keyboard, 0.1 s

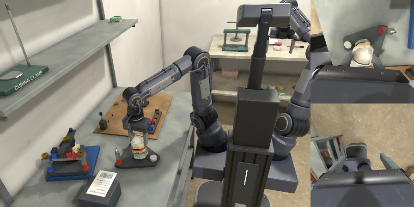R 633 487 1247, 0 100 0, 96 0 -27, 110. L -123 690 809, 0 100 0, -93 0 37, 56. Base. Camera 799, -4 53 85, 100 7 0

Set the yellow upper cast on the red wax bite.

L> f2 x6
